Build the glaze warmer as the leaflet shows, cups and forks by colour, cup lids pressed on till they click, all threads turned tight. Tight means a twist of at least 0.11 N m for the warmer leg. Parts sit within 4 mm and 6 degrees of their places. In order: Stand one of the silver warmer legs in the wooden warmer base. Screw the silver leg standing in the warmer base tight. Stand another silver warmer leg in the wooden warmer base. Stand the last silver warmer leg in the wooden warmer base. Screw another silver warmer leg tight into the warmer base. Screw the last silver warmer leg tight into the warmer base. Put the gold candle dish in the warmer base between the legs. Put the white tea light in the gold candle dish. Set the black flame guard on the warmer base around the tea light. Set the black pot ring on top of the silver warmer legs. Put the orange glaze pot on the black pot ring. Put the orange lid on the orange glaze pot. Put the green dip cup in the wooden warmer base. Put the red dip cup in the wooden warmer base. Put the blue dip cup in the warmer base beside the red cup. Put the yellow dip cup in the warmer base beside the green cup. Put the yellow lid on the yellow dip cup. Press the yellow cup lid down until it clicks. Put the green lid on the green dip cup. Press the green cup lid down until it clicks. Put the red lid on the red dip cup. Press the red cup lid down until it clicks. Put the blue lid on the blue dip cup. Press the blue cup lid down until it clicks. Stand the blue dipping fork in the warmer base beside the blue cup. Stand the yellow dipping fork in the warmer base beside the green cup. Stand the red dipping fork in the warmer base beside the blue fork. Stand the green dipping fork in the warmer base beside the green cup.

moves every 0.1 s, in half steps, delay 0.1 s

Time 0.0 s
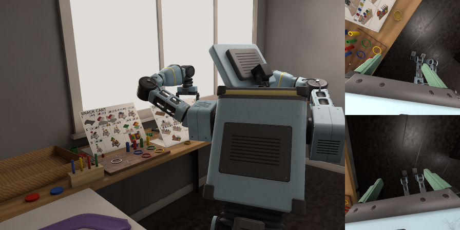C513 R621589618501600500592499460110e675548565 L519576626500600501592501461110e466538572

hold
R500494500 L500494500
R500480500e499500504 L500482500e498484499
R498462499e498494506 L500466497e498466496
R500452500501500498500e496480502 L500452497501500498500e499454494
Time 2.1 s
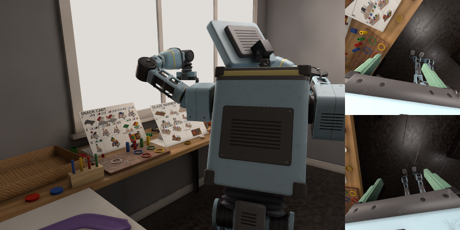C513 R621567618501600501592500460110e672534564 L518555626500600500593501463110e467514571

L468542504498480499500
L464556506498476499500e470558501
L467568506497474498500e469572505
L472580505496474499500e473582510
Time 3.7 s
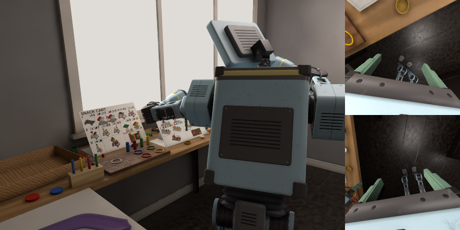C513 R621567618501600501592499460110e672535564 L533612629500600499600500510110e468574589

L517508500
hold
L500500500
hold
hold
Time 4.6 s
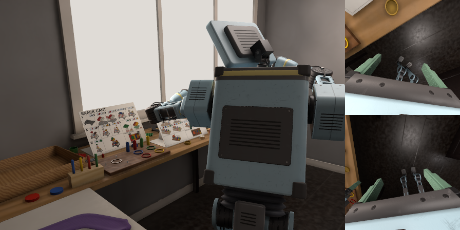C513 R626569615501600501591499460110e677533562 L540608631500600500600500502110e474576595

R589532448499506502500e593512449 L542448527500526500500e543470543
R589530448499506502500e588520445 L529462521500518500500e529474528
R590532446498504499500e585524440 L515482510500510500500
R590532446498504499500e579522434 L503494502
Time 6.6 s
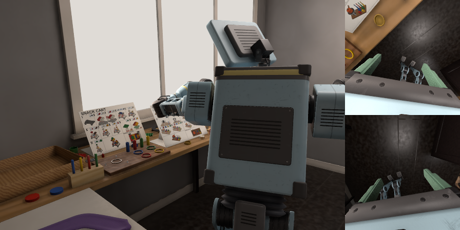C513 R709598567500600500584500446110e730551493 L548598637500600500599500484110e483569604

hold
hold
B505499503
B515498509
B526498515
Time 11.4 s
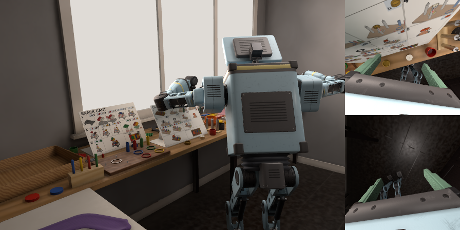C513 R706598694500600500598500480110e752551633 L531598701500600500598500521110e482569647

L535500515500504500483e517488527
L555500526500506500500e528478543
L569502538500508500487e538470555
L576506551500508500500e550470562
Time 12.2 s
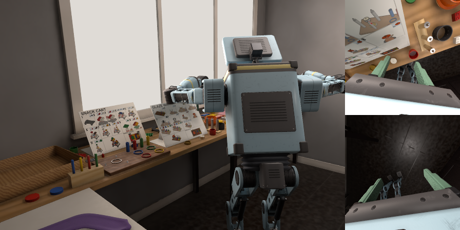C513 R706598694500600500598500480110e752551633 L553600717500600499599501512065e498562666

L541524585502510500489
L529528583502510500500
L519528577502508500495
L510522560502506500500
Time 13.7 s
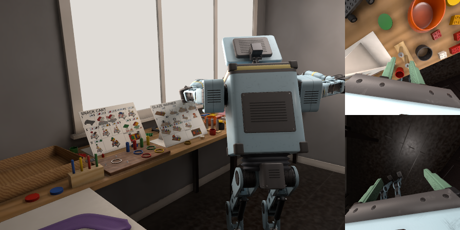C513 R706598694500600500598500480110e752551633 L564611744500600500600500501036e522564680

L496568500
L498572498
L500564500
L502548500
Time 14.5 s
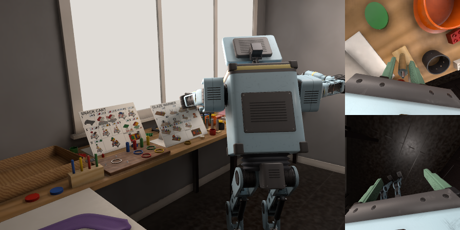C513 R706598694500600500598500480110e752551633 L563633744500600500600500500036e523574678

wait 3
L500500500
hold
hold
L500500500498498500477
hold
L500500500500500500500
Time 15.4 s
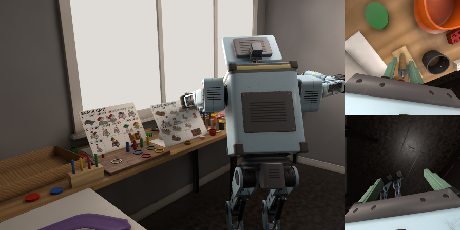C513 R706598694500600500598500480110e752551633 L563633744500600500600500501025e523574678

hold
hold
L500500500500500500492
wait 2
L500480500
L498458494500498500500
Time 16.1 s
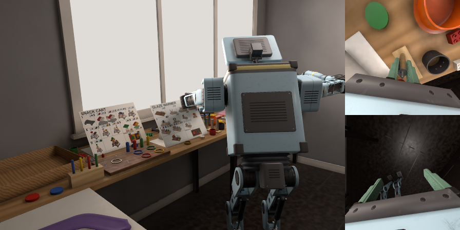C513 R706598694500600500598500480110e752551633 L563633744500600500600500501019e523574678

L495440472500492500500e464472491
L494434444500488500500
L489438420500484500500
L489450406498480500500
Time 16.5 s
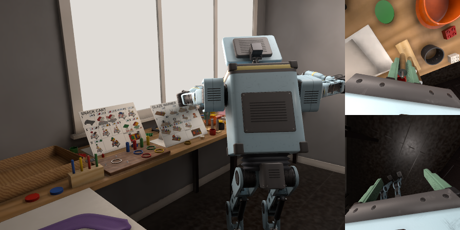C513 R706598694500600500598500480110e752551633 L562621738500600501600500506019e516569676

L489460400498478500500
L488466398498480500500
L489470400498484500500e447488462
L489472406498486500500
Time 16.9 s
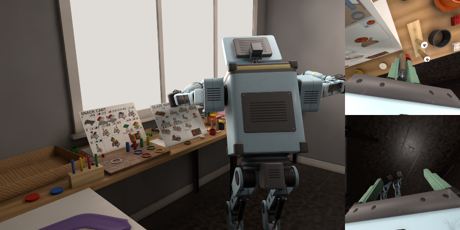C513 R706598694500600500598500480110e752551633 L560612717500600501598499521019e501568667

L491478426498488500500
L494486450498492500500
L497494476498496500500
L500498492498498500500
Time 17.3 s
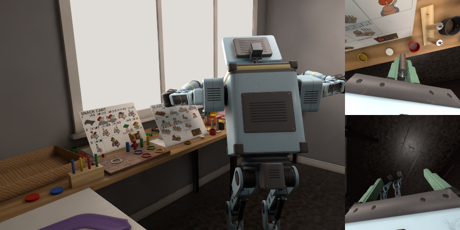C513 R706598694500600500598500480110e752551633 L558607701500600501596499529019e494566661

hold
hold
hold
B501500506
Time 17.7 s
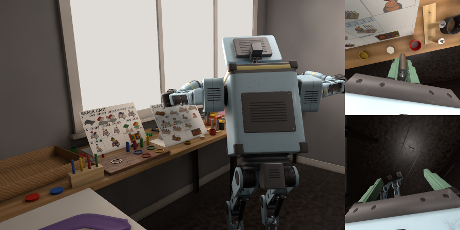C513 R706598694500600500598500480110e752551633 L558606700500600500595500530019e493566661

B502501516
B504502528
B506503539
B507504548
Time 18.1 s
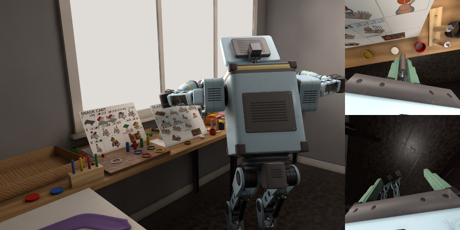C513 R698598701500600500599500486110e750551640 L551606697500600500593500536019e490566656

B508505557
B509506564
B510506570
B511506574
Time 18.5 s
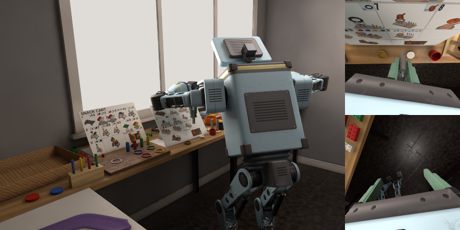C513 R674598718500600500600500504110e736551666 L529606688500600500585500552019e477566638

B511506576
B511506578
L500500500 B511506577
B511506573
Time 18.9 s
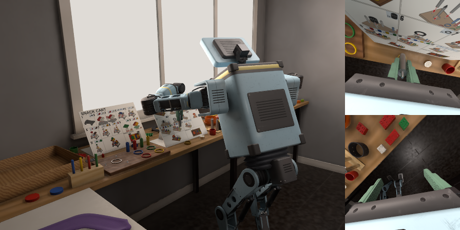C513 R638598733500600500596500528110e711551697 L505606670501600500571500571019e466566609

B510506568
B509505562
B508505554
B507504546
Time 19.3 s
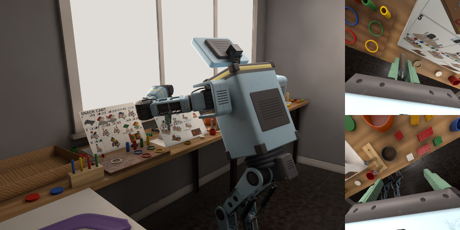C513 R605598739500600500588500547110e683551720 L487607651501600500555499583019e462566582

B505503537
B504502525
B502501514
hold
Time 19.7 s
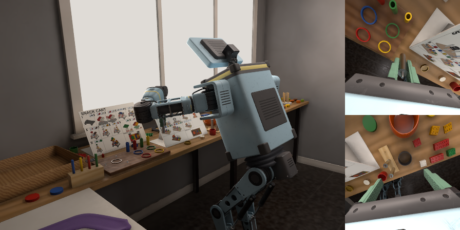C513 R588598740500600500583500555110e665551729 L480607640501600500546499589019e462566567

hold
hold
hold
hold
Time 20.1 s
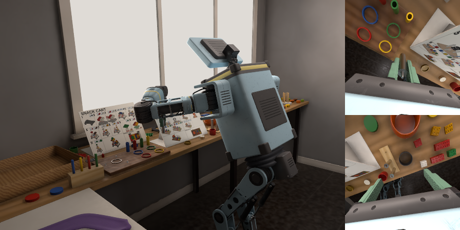C513 R588598740500600500583500555110e665551730 L480606640500600500546500589019e462566566

L481502491
L461504480
L438508470500498500500
L421512462
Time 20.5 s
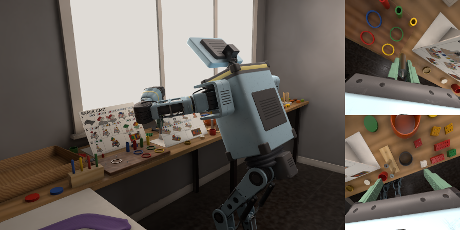C513 R588598740500600500583500555110e664551730 L474607637501600500546500589019e462566563

L409514456500498500500
L406514454
L406512454501498501500
L405512452501496501500e506490464
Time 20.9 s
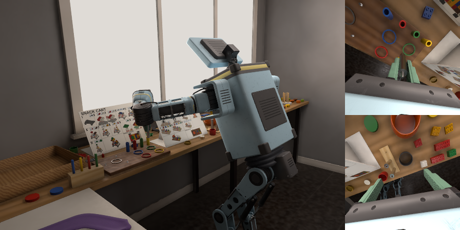C513 R588598740500600500583500555110e664551730 L454610627501600500545500589019e463566552

L404514454e503488476
L405514455
L406514454499498501500
L405512455
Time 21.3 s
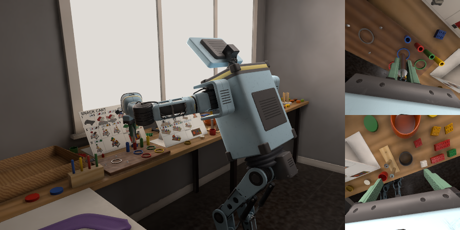C513 R588598740500600500583500555110e664551730 L433613616501600500543499590019e464564546

L409512456500498503500
L417512460501496501500
L435510470
L457506479
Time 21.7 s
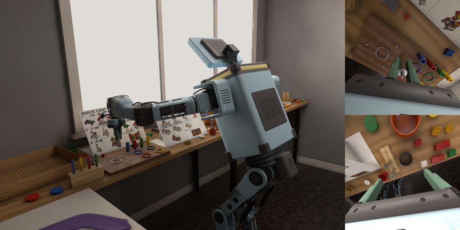C513 R588598740500600500583500555110e664551730 L414616606501600501541499591019e464565547

L478502491
hold
hold
L500500500
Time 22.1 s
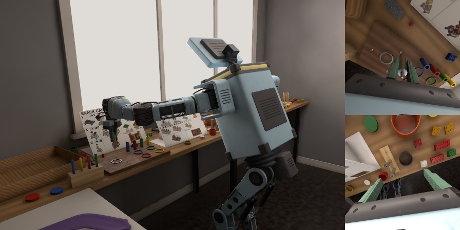C513 R588598740500600500583500555110e664551730 L410617604500600500541500591019e463565548

hold
hold
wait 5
L503512497
L504526493
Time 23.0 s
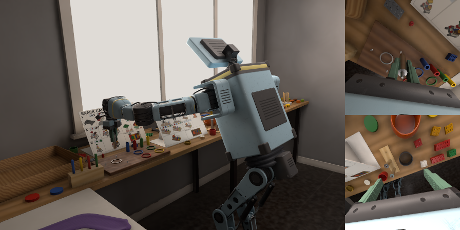C513 R588598740500600500583500555110e664551730 L410617604500600500541500591019e463565548

L505536491
L504536493
L504530496
L501522499
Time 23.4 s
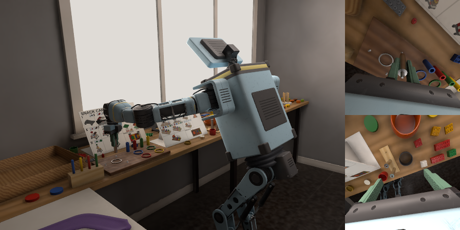C513 R588598740500600500583500555110e664551730 L411624603500600500541500591019e464567547

L500518500
L500514500e499498501
L500508500
hold
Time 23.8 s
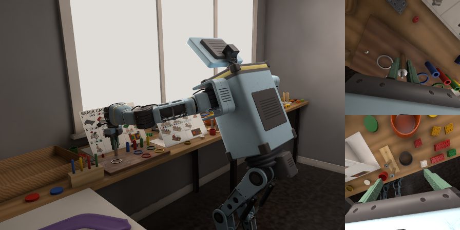C513 R588598740500600500583500555110e664551730 L411628602500600500541500591019e464568547

L500500500
hold
L500500500500502500500
L500502500500516500500
L500506500500536500500
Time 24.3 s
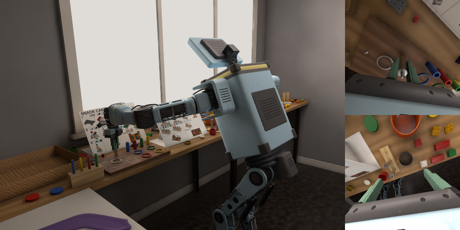C513 R588598740500600500583500555110e664551730 L411628602500600500543500590019e464568547

L500504500500566500500
L501502499501594501500
L500502500501606501500
L500502500500608500500e500494500
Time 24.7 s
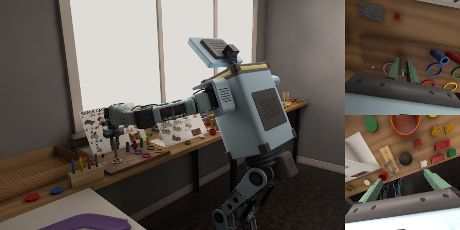C513 R588598740500600500583500555110e664551730 L411629602500600500585501553019e464569547

L500502500501608501500
L499502499501608501500
L499502499500610500500
L499502499501610501500
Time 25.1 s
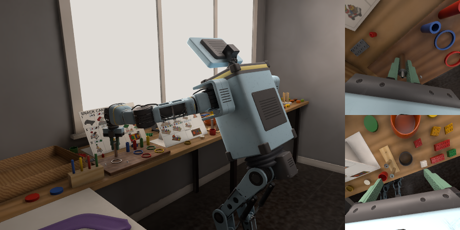C513 R588598740500600500583500555110e664551730 L411629602500600499597500475019e464568547

L499502499501610501500e499494499
L499502499501608501500
L497502500501608501500
L497502500501608501500
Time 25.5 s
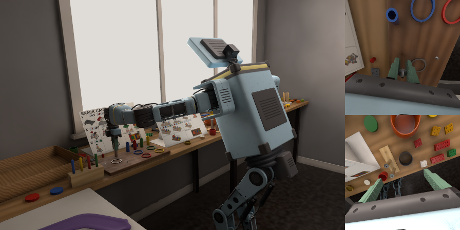C513 R588598740500600500583500555110e664551730 L411629602500600499547499412019e464567547

L497500500501608501500
L497500500501608501500e500494497
L496500502501608501500
L496500502503602500500
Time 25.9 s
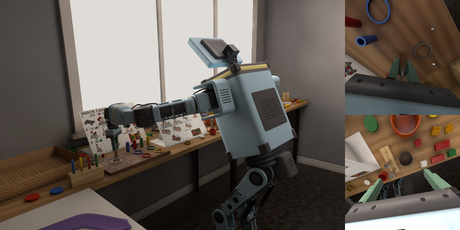C513 R588598740500600500583500555110e664551730 L411629602500600499467499405019e464567547

L496500502503564500500
hold
hold
hold
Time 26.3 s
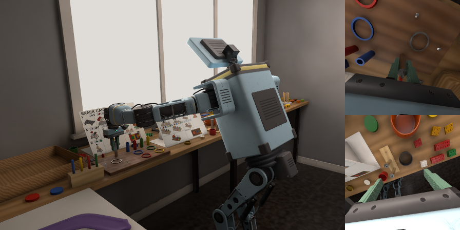C513 R588598740500600500583500555110e664551730 L411629602500600499434499425019e464567547

L497500503503500500510
L497500503503500500508
hold
L500500500
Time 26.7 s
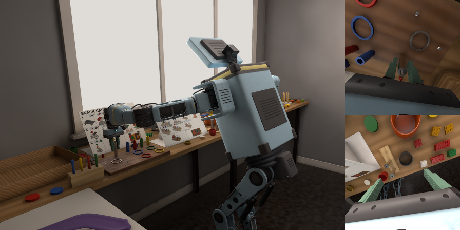C513 R588598740500600500583500555110e664551730 L411629603500600500434500425027e464567547

L500500500500474500500
L500500500500430500500
L500500500500402500500e500496497
L501500499499392499500
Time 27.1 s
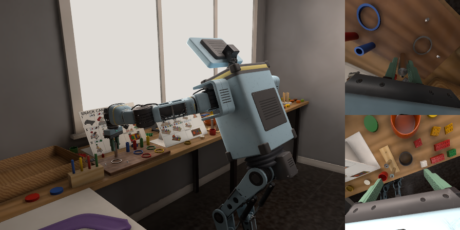C513 R588598740500600500583500555110e664551730 L411629603500600500463500407027e464568547

L501500499499392499500
L500502500499392499500
L500500500500392500500
L500500500500392500500e500500500
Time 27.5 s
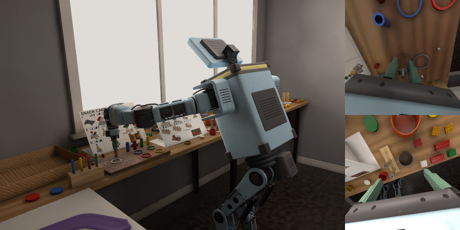C513 R588598740500600500583500555110e664551730 L411629602500600500543500410027e464568547

L500500500499392499500
L500500500499390499500
L501502499499392499500
L500500500500392500500e500496497
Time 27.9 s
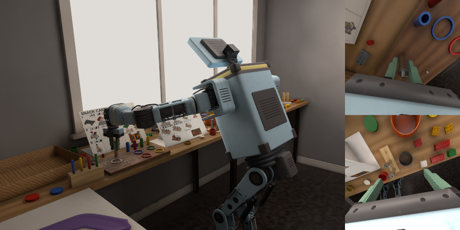C513 R588598740500600500583500555110e664551730 L411629602500600499595500470027e464568547

L501498501500392500500
L500498500500392500500
L500500500499392499500
L500500500500392497500
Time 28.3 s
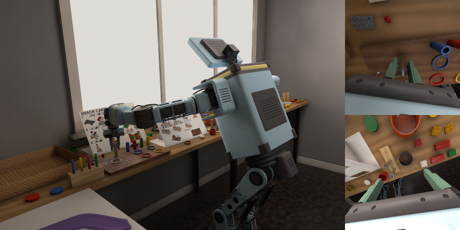C513 R588598740500600500583500555110e664551730 L411629602500600499587501549027e464568547

L501500501501392499500e500498497
L500502500500390500500
L499500501499390499500
L499500501499392499500
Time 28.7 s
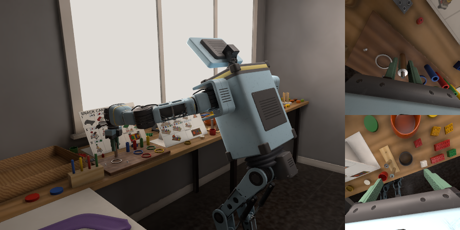C513 R588598740500600500583500555110e664551730 L411629602500600500523500597027e464569547

L501500501500392500500
L501500501500392500500e500498497
L500500500499392499500
L499498499499392499500
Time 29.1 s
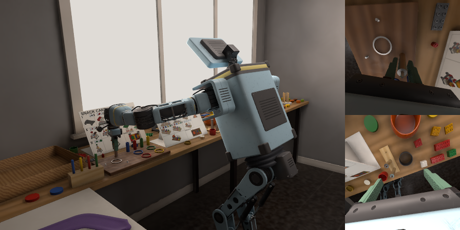C513 R588598740500600500583500555110e664551730 L411629603500600500445500583027e464569547

L500500500500390500500
L500502500500390500500
L500500500500392500500e500498500
L500500500500392500500
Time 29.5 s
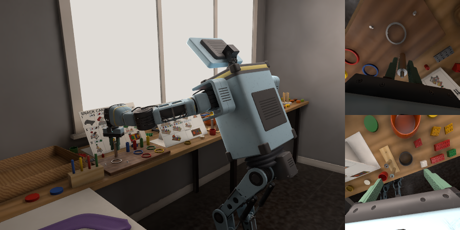C513 R588598740500600500583500555110e664551730 L411629603500600500401500516027e464570547

L499500499500416500500
L500502500501460499500
hold
L500500500500500500500
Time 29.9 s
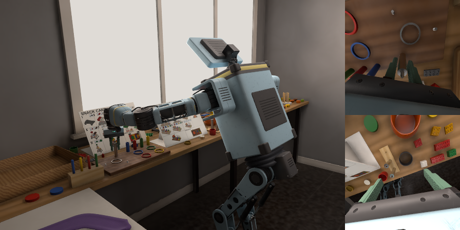C513 R588598740500600500583500555110e664551730 L411629603500600500405500468027e464570547

L500498500500500500485
hold
hold
hold
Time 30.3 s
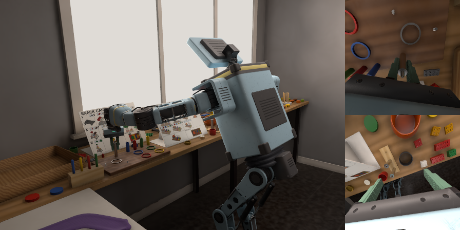C513 R588598740500600500583500555110e664551730 L411629603500600500405500467020e464570547

L499500499500526500500
L500500500500570500492
L500500500500598500500
L500500500500606500500e499492501
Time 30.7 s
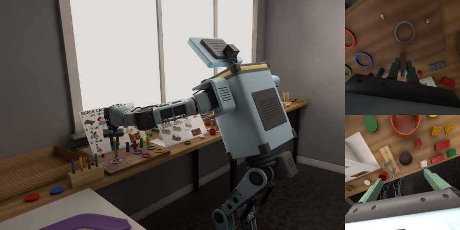C513 R588598740500600500583500555110e664551730 L411629603500600500400500501019e464570547

L500500500501610501500
L499500499501610501500
L499500499501608501500
L497500500501608501500
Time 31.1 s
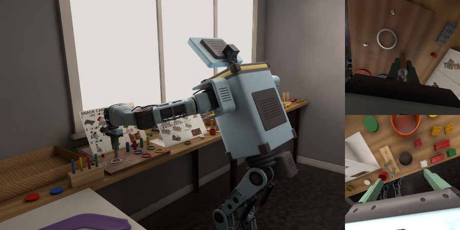C513 R588598740500600500583500555110e664551730 L411629602500600500433501574019e464569547

L497500500501610501500e499492499
L497500500501608501500
L497500500501608501500
L499500501503608503500
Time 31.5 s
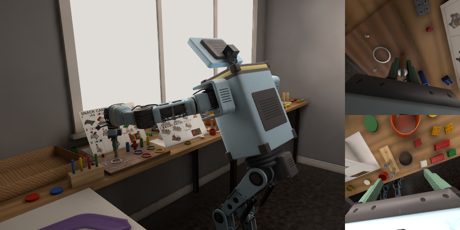C513 R588598740500600500583500555110e664551730 L412629602501600499509501600019e464569547

L499500501503610503500
L499500501501610501500
L499500501503610500500e501490496
L499500501503610500500
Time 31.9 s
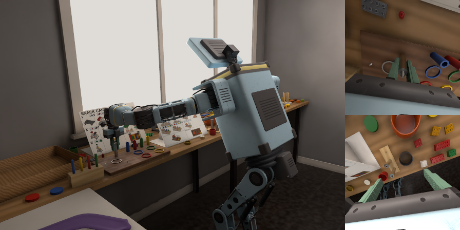C513 R588598740500600500583500555110e664551730 L411629602500600499579501561019e464569547

L499500501503608500500
L499500501503608500500
L499500501503610500500
L499500501503608500500
